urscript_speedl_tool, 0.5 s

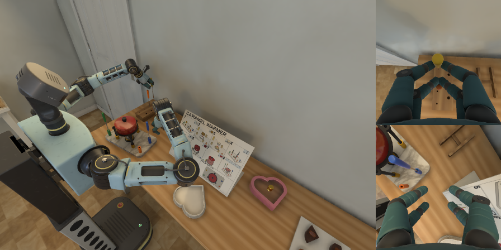R -113 674 687, -7 94 32, 97 -1 25, 38, tips 19 -27 131, 19 27 131, -19 27 131, -19 -27 131. L -253 659 1122, 34 84 42, 78 -1 -62, 8, tips 18 11 131, 19 -13 131, -19 -4 130, -19 7 130. Base. Camera 874, 2 68 73, 100 -4 0

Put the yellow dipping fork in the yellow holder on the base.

speedl(in_tool([0.001, -0.001, 0.000, 0.00, 0.00, 0.00]), a=5) # right
rq_move(168) # right
set_thumb([0.000, 0.000, 0.000]) # right
set_index([0.000, 0.000, 0.000]) # right
set_middle([0.000, 0.000, 0.000]) # right
set_ring([0.000, 0.000, 0.000]) # right
speedl(in_tool([-0.135, -0.083, -0.117, -0.34, -0.02, 0.55]), a=5) # left
rq_move(255) # left
set_thumb([0.000, 0.000, 0.000]) # left
set_index([0.000, 0.000, 0.000]) # left
set_middle([0.000, 0.000, 0.000]) # left
set_ring([0.000, 0.000, 0.000]) # left
set_base([0.000, 0.000, 0.000])
